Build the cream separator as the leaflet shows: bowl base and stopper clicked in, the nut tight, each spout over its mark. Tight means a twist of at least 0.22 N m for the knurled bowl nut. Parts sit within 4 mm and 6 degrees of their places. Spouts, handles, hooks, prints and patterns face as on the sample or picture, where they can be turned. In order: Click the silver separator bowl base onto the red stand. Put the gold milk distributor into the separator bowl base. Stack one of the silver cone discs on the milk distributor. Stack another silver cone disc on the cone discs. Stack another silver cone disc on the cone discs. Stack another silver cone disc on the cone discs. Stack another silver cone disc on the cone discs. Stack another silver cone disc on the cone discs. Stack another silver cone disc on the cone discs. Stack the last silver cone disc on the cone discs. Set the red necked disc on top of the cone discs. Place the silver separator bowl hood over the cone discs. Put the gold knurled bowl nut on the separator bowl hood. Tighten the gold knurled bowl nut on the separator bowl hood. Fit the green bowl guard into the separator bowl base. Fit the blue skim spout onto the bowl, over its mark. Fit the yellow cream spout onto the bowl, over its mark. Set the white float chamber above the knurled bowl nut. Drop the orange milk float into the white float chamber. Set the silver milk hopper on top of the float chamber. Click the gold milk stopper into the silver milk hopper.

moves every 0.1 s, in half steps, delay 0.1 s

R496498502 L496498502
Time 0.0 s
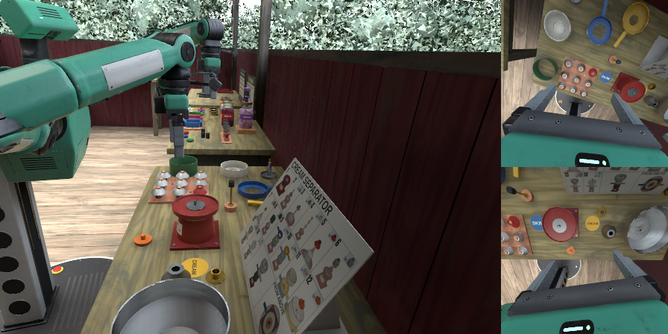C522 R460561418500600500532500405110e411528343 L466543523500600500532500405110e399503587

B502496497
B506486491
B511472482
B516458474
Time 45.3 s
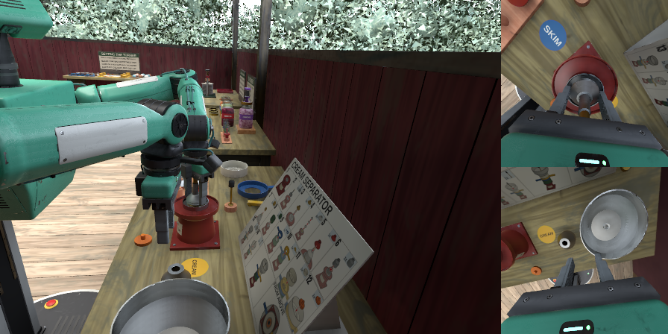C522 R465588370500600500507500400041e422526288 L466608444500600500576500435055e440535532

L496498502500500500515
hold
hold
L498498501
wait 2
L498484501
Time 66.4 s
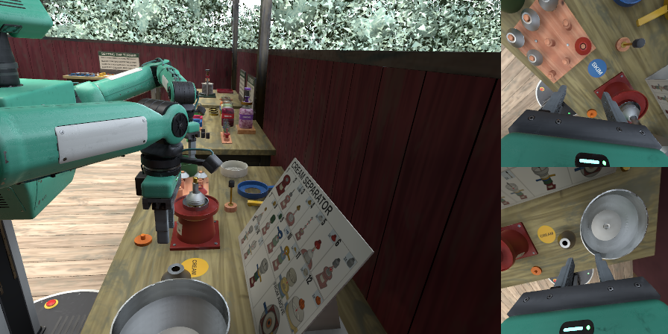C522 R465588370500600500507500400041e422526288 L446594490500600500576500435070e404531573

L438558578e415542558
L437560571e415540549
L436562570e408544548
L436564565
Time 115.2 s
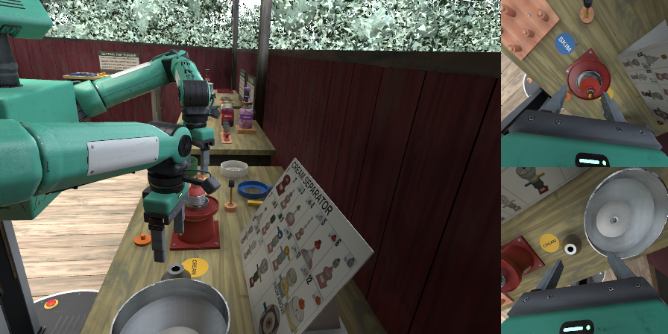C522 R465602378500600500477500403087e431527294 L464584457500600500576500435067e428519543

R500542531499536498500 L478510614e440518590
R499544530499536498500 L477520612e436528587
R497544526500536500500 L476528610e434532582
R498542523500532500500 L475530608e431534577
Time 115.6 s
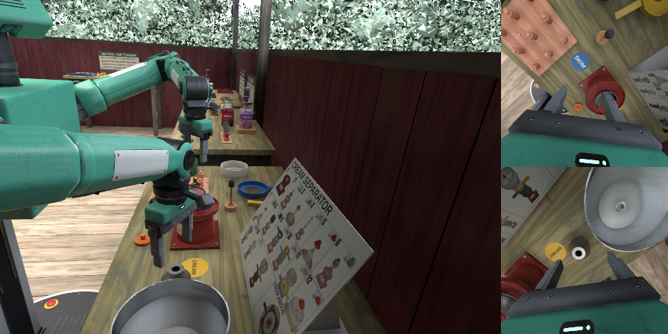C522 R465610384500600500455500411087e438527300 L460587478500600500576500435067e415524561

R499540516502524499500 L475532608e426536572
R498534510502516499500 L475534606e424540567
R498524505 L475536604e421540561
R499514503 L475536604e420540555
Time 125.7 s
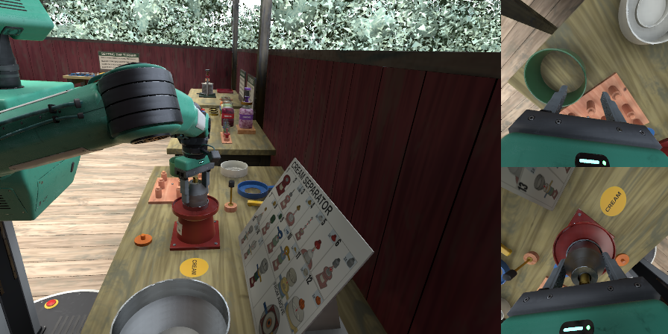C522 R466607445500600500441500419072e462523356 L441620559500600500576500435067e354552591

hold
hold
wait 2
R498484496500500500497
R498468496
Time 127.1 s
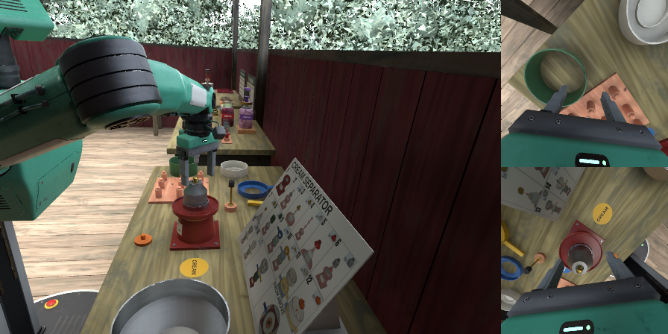C522 R471587432500600500438500421084e456515341 L441620558500600500576500435067e354552591

R545474397499516498500e472504416
R545478397500520500500e470506421
R546480395500524500500e467508425
R544486396500524500500e467512429
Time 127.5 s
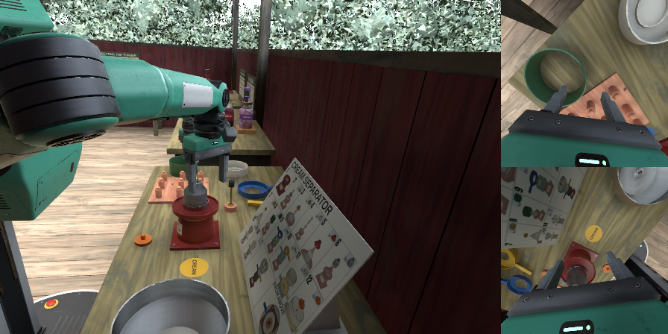C522 R481582411500600501428500431084e449516323 L441620559500600500576500435067e354552591

R545488397500524500500e468516435
R546490395499526498500e468516440
R546494395499526498500e469518446
R546498395500524500500e471520450
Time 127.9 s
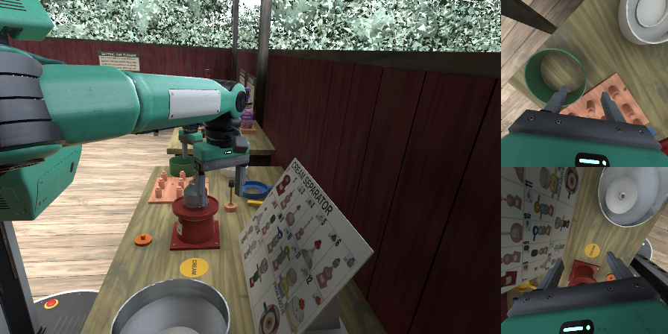C522 R491581390500600500417500445084e442519310 L441620558500600500576500435067e354552591

R546504395500524500500e473522455
R544508396498524501500e477520462
R545516397498524501500e479522466
R544522400499524498500e484524472
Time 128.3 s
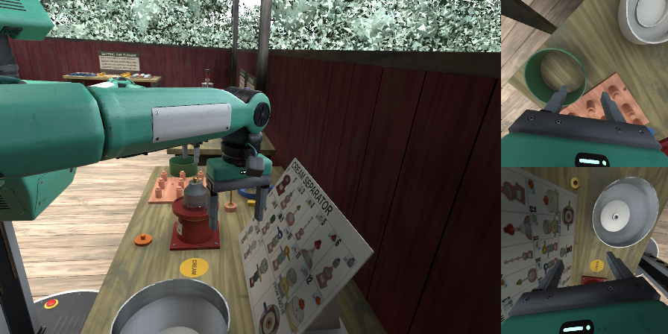C522 R501582368499600500408500460084e436524301 L441620558500600500576500435067e354552591

R544532400499526498500e485526474
R543538403500526500500e489528478
R540550409500524500500e494528483
R537562417499524498500
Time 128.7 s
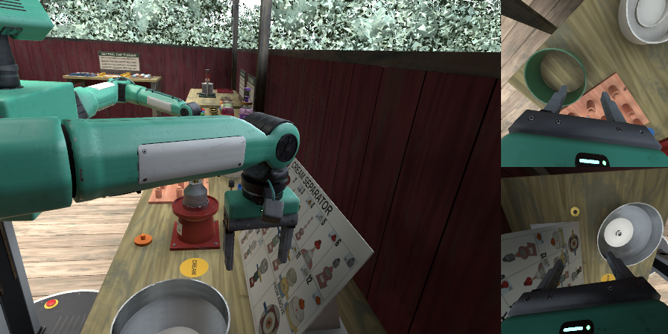C522 R511591348499600501403500477084e434529296 L441619558500600500576500435067e354552591

R532574424499524498500
R528584435499522498500
R523594448500522500500
R518600460500518500500e517532507
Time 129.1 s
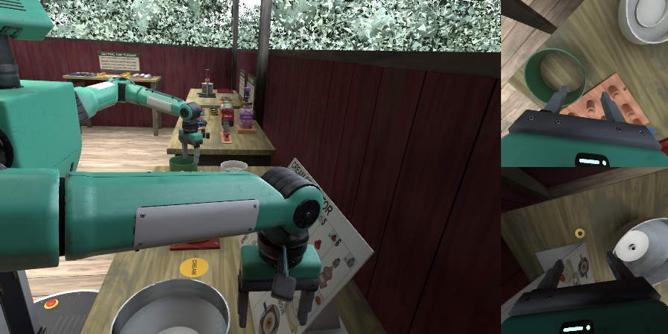C522 R517608334500600501400500493084e434537294 L441619558500600500576500435067e354552591

R513604471499514498500
R506598481499510498500
R502578490
R500552496
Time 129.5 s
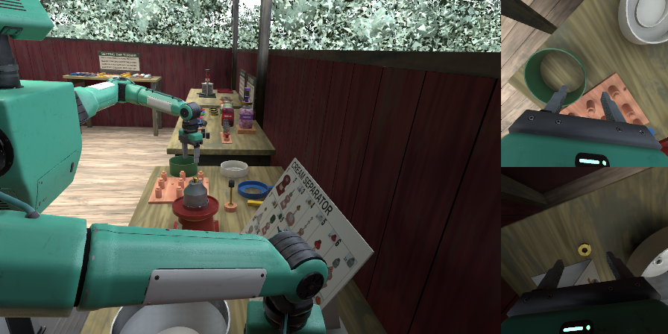C522 R519630330500600500400500501084e437544295 L441619558500600500576500435067e354552591

R500530500
R498516501
R498506501
hold
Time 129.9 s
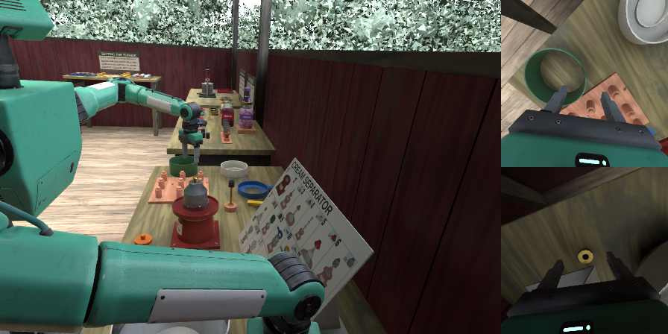C522 R519633330500600500400500501084e438546296 L441619558500600500576500435067e354552591

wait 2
R498498501500502500500
R498500501500502500497
R496506502
R496514504500500500497
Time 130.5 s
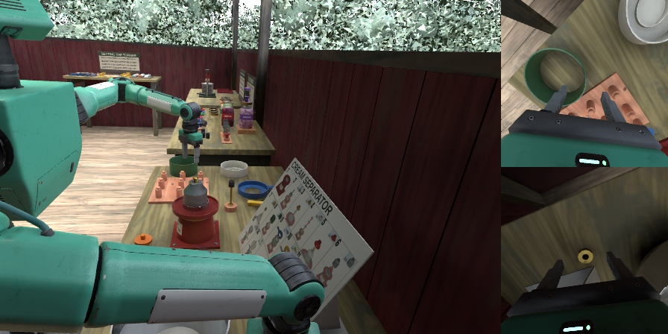C522 R519634330500600500400500502081e438546296 L441619558500600500576500435067e354552591

R496520504
R497524504500498500497
R498520501
R497514499499500498497
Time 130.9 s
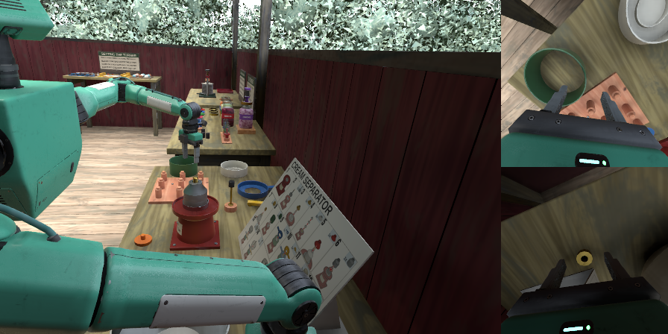C522 R519639331499600500400499501075e439548297 L441620558500600500576500435067e354552591

hold
R497500499500500500497
hold
R500498500500500500497
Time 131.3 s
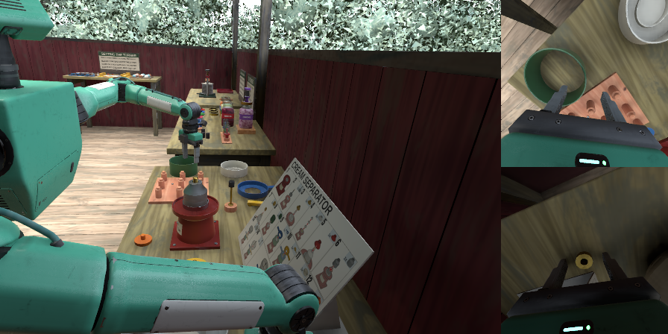C522 R519639331500600500400500501069e439548297 L441619558500600500576500435067e354552591

hold
R497498499500500500497
hold
R496498502500500500497
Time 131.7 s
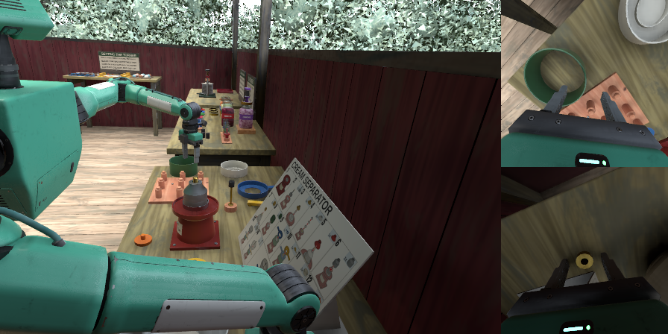C522 R519639331500600500400500501063e439548297 L441619558500600500576500435067e354552591

hold
R498498501500500500497
hold
R499498498500500500497
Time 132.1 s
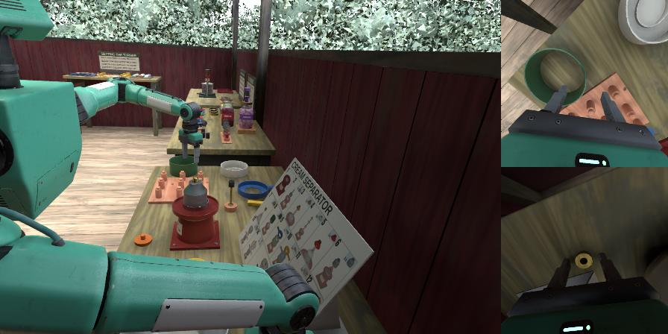C522 R518639331500600500400500501057e439548297 L441620558500600500576500435067e354552591

R497498499500500500460
R497498499502500499460
R497498499502500499467
hold
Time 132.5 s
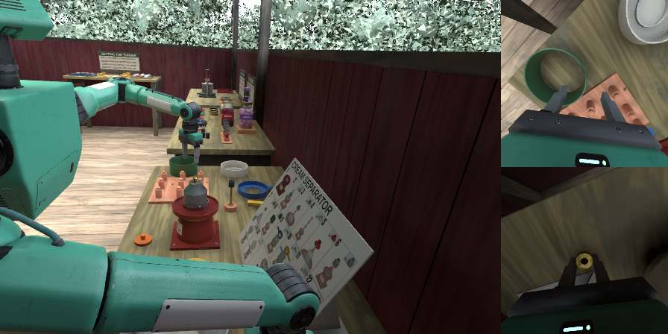C522 R518639331500600501400500501031e439548296 L441619558500600500576500435067e354552591

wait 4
R500498500
hold
hold
R498498501
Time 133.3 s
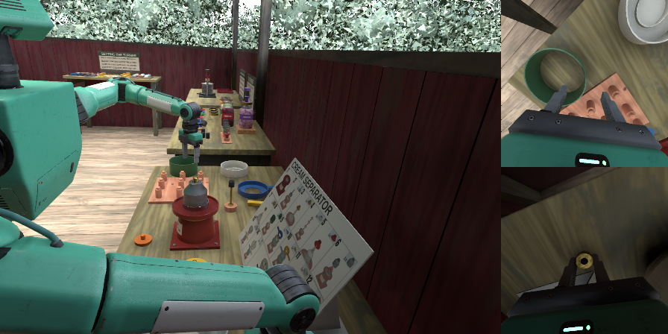C522 R519639331500600501400500501031e439548297 L441619558500600500576500435067e354552591

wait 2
R497486499
R498470501
R496440506500494500500e495474498
R493416517500488500500e489462496
